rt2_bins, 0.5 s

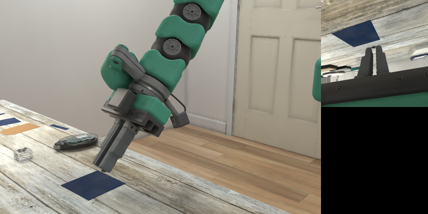R 611 -294 47, 67 -3 -74, 7 100 2, 8. Camera 948 168 292, -68 -68 -26, -70 71 0

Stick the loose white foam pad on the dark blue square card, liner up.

0 130 111 111 128 127 123 239
